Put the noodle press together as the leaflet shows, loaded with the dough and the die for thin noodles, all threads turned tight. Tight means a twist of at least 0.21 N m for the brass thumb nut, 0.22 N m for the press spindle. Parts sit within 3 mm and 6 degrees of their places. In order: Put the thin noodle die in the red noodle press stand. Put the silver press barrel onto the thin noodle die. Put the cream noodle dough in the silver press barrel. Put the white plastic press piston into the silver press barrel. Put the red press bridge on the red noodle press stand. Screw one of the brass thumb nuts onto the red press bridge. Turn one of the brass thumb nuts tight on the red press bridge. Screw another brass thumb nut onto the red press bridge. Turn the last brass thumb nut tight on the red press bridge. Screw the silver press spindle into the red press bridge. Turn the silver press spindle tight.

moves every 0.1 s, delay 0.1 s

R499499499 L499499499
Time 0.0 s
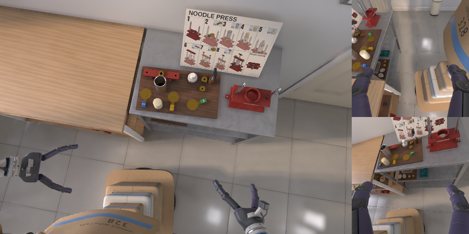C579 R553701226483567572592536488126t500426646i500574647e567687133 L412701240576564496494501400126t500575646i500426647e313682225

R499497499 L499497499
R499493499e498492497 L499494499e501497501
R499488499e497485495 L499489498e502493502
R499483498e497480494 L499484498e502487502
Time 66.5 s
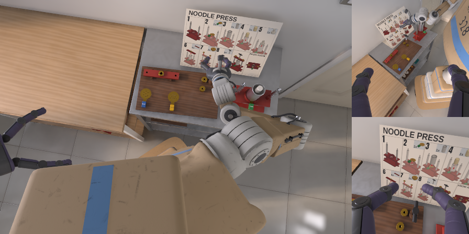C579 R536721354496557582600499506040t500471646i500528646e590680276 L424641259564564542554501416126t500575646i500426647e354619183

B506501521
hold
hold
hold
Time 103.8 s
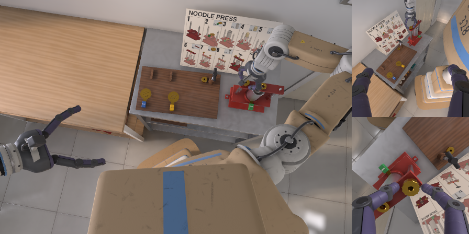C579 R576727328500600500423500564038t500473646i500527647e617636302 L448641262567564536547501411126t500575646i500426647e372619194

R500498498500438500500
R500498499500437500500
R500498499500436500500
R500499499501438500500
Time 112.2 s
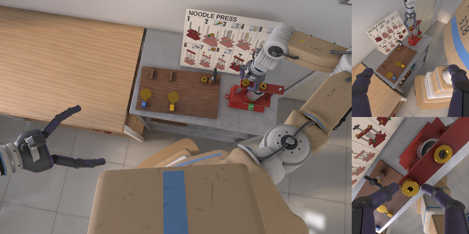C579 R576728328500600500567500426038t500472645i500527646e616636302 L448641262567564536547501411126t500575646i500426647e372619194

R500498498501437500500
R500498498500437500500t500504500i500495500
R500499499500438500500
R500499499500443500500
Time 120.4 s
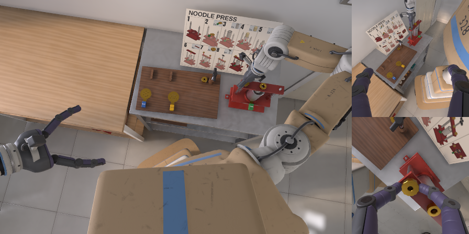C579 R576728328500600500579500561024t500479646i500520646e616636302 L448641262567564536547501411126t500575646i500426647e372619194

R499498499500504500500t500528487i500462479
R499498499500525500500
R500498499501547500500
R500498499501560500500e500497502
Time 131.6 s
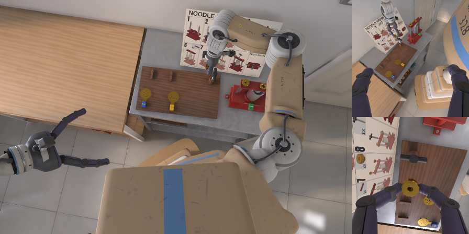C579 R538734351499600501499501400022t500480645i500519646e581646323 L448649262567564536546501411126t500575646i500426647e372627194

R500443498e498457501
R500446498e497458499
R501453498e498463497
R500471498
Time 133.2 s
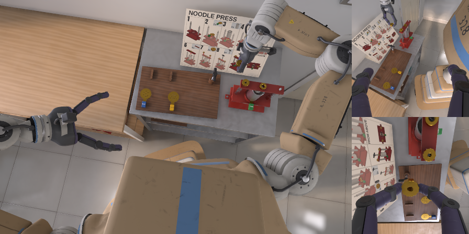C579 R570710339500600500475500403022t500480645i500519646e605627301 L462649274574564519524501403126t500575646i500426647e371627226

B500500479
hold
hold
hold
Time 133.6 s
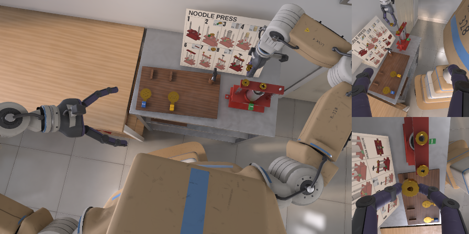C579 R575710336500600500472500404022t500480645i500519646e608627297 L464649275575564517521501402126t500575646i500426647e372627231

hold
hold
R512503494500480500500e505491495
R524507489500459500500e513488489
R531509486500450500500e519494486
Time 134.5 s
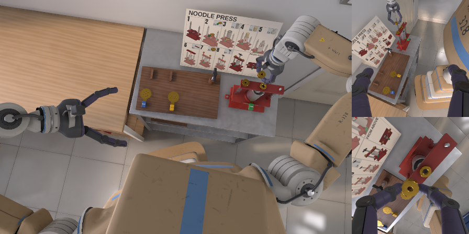C579 R591716330500600500559500419022t500480645i500519646e620626289 L464649275575564517521501402126t500575646i500426647e372627231

R530509487501448500500
R530509486501449499500e517511484
R530509486500450499500
R531510486500456499500
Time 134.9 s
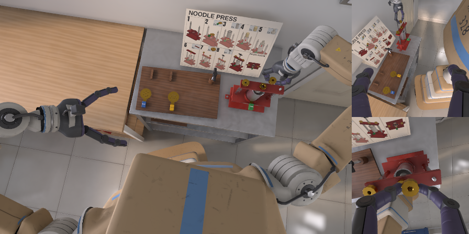C579 R603721325500600500598500479022t500480645i500519646e628630281 L464649275575564517521501402126t500575646i500426647e372627231

R528509488500466500500
R517505492500481500500
R506500496
hold
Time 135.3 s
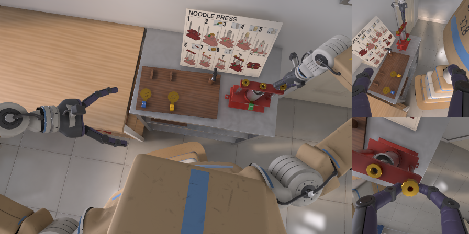C579 R613724322500600500598500519022t500480645i500519646e632632277 L464649275575564517521501402126t500575646i500426647e372627231

hold
R499498498
hold
R500499498
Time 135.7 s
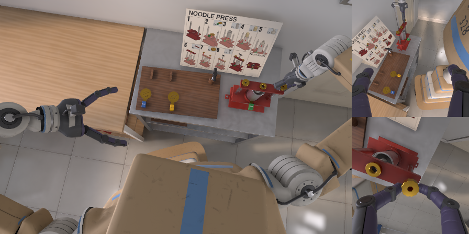C579 R613724322500600500598500519022t500480645i500519646e632632277 L464649275575564517521501402126t500575646i500426647e372627231

R500500498
R499502497
R499503498
R499504499
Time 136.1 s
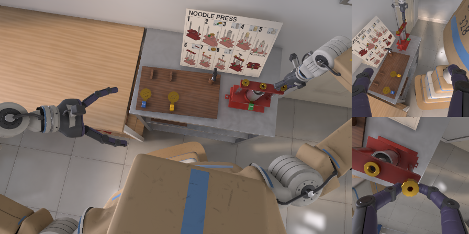C579 R613725321500600500598500519022t500480645i500519646e632632277 L464649275575564517521501402126t500575646i500426647e372627231

R499504499
R499503498e499505502
hold
hold
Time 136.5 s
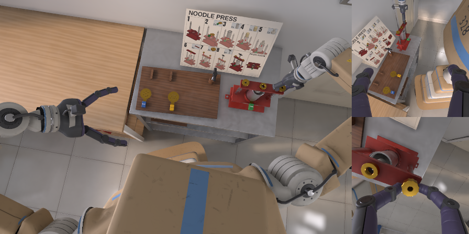C579 R613727321500600500598500519022t500480645i500519646e632634277 L464649275575564517521501402126t500575646i500426647e372628231

hold
hold
R499499498500523500500
R499499498500547500500
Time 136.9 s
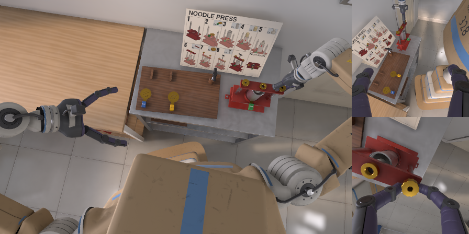C579 R613727321500600500600500508022t500480645i500519646e632634277 L464649275575564517521501402126t500575646i500426647e372628231

R498499498500559500500
R498499498500561500500
R498499498500561500500
R498499498500561500500e499500502
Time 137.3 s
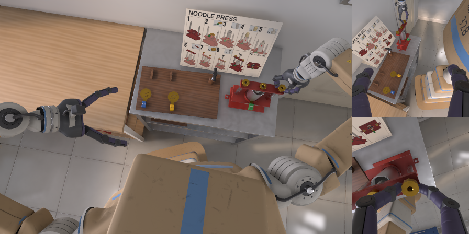C579 R613727321500600500572500431022t500480645i500519646e632636277 L464649275575564517521501402126t500575646i500426647e372628231

R498499499500561500500
R498498499500560500500
R498498499500561500500
R498499499500561500500
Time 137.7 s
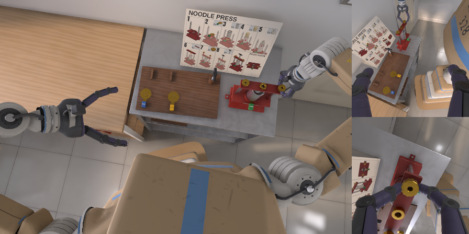C579 R612727322500600500494500400022t500480645i500518646e632636277 L464649275575564517521501402126t500575646i500426647e372627231

R498499499500560500500
R499498500501559500500e499499501
R499498500501560500500
R499498500500560501500
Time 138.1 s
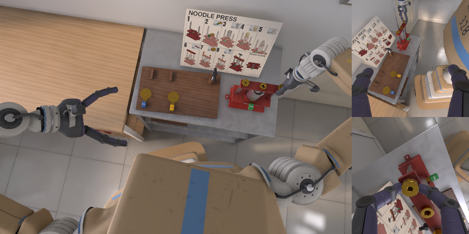C579 R612727322500600500421500439022t500480645i500518646e632637277 L464649275575564517521501402126t500575646i500426647e372627231

R499498500500560501500
R500498500500560500500
R500498499500561500500
R500498499500560500500
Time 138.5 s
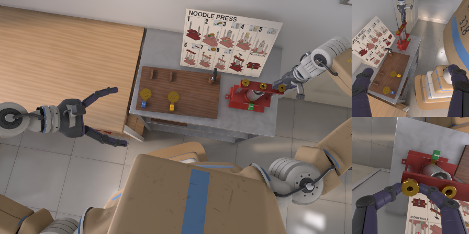C579 R613727322500600500402500520022t500480645i500518646e632638277 L464649275575564517521501402126t500575646i500426647e372627231

R500498499500560500500e499499501
R500498499500560500500
R500498499501560500500
R500498498501560500500
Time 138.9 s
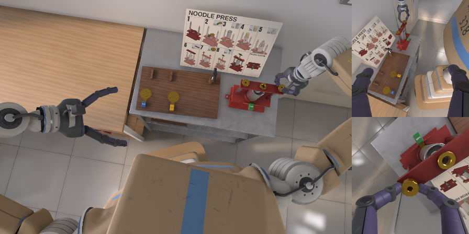C579 R613727322500600500452500588022t500480645i500518646e632639276 L464649275575564517521501402126t500575646i500426647e372627231

R500498498500559500500
R500498498500561501500
R500498498500561500500e500500502
R500498497500557500500
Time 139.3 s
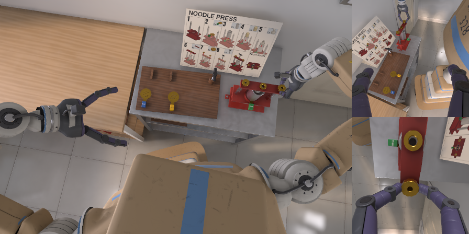C579 R613728322500600500534500594022t500480645i500518646e633639276 L464649275575564517521501402126t500575646i500426647e372627231

R500498498500536500500
R500498498500515500500
hold
hold
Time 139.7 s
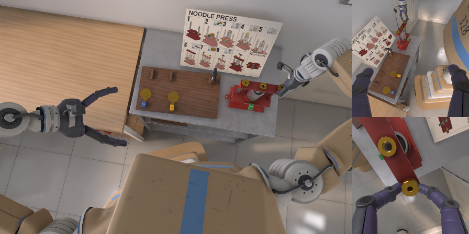C579 R613728322500600500562500578022t500480645i500518646e633640276 L464649275575564517521501402126t500575646i500426647e372627231

Rt500520492i500470486
Rt500507498i500489497
Rt500499500i500501500
Rt500497500i500503500
Rt500496500i500504500
Rt500494500i500507500
Rt500496500
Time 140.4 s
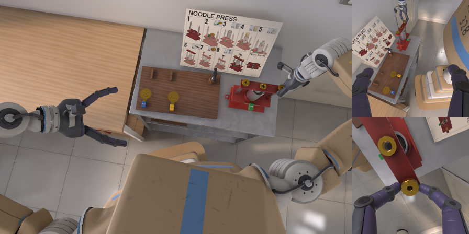C579 R613727322500600500562500578031t500475645i500522647e633640276 L464649275575564517521501402126t500575646i500426647e372627231

Rt500499500i500503500
Ri500501500
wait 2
Rt500500501
R499498499500496500500
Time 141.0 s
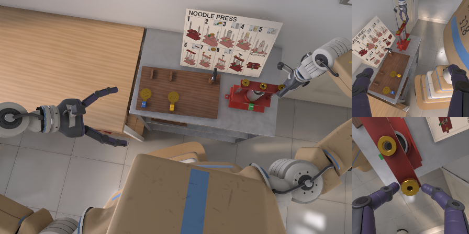C579 R613727322500600500562500578037t500473646i500527647e633640276 L464649275575564517521501402126t500575646i500426647e372627231

R498497499500476500500
R497497499500453500500
R497497499500440500500
R498498499500437500500e498496503
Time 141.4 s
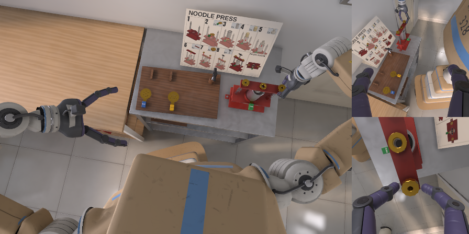C579 R613727322500600500522500597037t500473646i500527647e633639276 L464649275575564517521501402126t500575646i500426647e372627231

R499498499500438500500
R500498499500438500500
R500498498500437500500
R499498498501437500500
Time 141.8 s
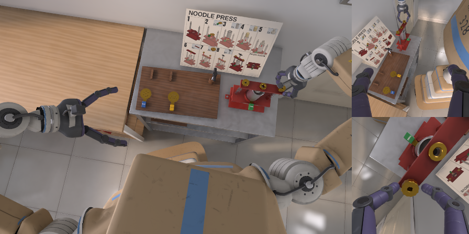C579 R613727322500600500439500579037t500473646i500527647e632638276 L464649275575564517521501402126t500575646i500426647e372627231

R499498499501437500500e498496502 Le500501501
R499498499500436499500
R499498499500436499500
R499498498500437500500
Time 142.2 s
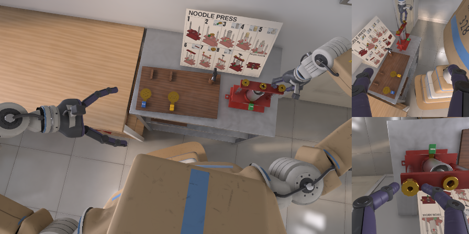C579 R613727322500600500400500501037t500473646i500527647e632637277 L464649275575564517521501402126t500575646i500426647e372627231

R500499498500439500500
R500498499500438500500
R499498499500437500500e498495503
R499498499501438500500
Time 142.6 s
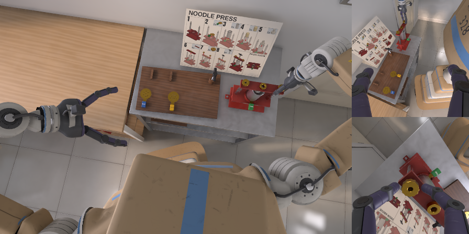C579 R613727322500600500436499423037t500473646i500527647e632637277 L464649275575564517521501402126t500575646i500426647e372627231

R499498499501438499500
R500499498500438499500
R500498498500438500500
R499498498500438500500e500496501
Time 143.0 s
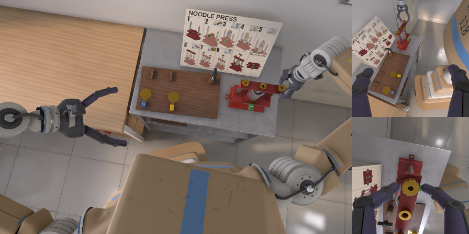C579 R613727322500600500520500402037t500473646i500527647e632636277 L464649275575564517521501402126t500575646i500426647e372627231

R499498499501437500500
R499498499501437500500t500506500i500495500
R500499499500438500500
R499498499500441500500t500506500i500495500
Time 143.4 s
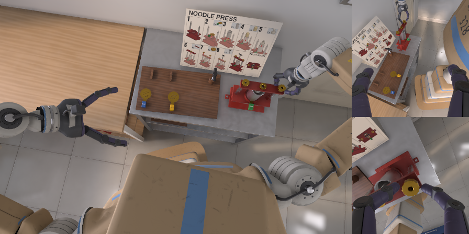C579 R613727322500600500589500454032t500476646i500525647e632635277 L464649275575564517521501402126t500575646i500426647e372627231

R499498499500462500500t500506500i500495500e499496502
R499498498500485500500t500501500i500495500
Rt500510496i500485495
Rt500521491i500471487
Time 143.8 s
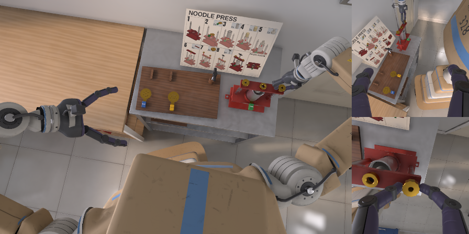C579 R612727322500600500600500497026t500479647i500522647e632634277 L464649275575564517521501402126t500575646i500426647e372627231

Rt500529485i500461477
R500498498500504500500i500462479
R500498498500525500500t500528486i500461479
R500498498500548500500
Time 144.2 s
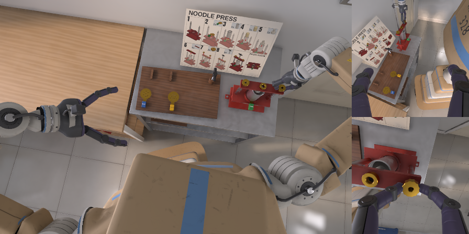C579 R612727322500600500600500492022t500481646i500520646e632635277 L464649275575564517521501402126t500575646i500426647e372627231

R500498498500560500500
R500498498500562500500
R499498498500563500500e498499502
R499498498500563499500
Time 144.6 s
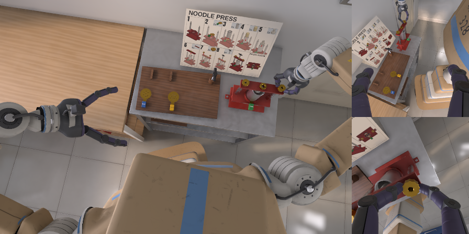C579 R613727322499600500561500421022t500481646i500520646e632636277 L464649275575564517521501402126t500575646i500426647e372627231

R499498498500563500500
R499498498500563500500
R499498498500563500500
R499498498500562500500
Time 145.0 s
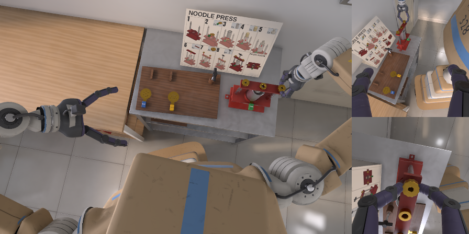C579 R613727322500600500475500403022t500481646i500520646e632637277 L464649275575564517521501402126t500575646i500426647e372627231

R498498498500562500500
R498498498500563500500e499500502
R498498498500563500500
R498498499500563501500
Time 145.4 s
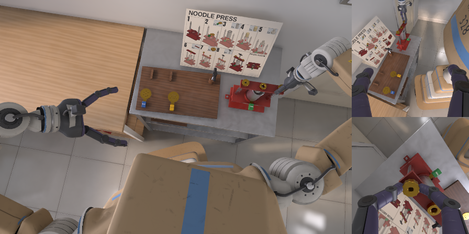C579 R613727322500600500409500458022t500481646i500520646e632637276 L464649275575564517521501402126t500575646i500426647e372627231

R498498499500562501500
R498498499500563500500
R498498499500563500500e499499502
R499498499500562500500
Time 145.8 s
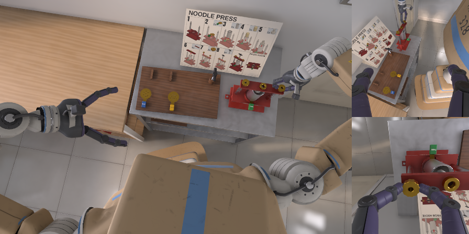C579 R613727322500600500410500544022t500481646i500520646e632638276 L464649275575564517521501402126t500575646i500426647e372627231

R499498499501563500500
R499498499501563500500
R499498499500563500500
R499498500500563501500
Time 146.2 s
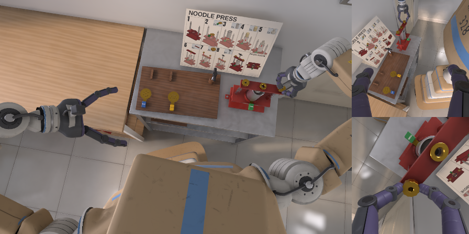C579 R613727322500600500478500598022t500481646i500520646e632639276 L464649275575564517521501402126t500575646i500426647e372627231

R499498500500562500500e498499502
R499498499501559500500
R500498499501537500500
R500498499500515500500
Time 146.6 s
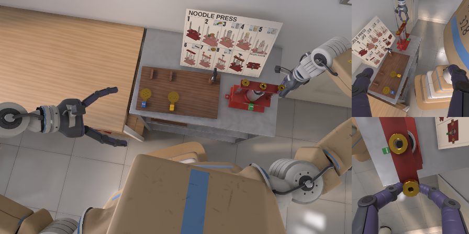C579 R612727322500600500558500582022t500481646i500520646e632639276 L464649275575564517521501402126t500575646i500426647e372627231

R500498499500503500500
hold
Rt500521491i500470486
Rt500508498i500489497
Rt500499500i500501500
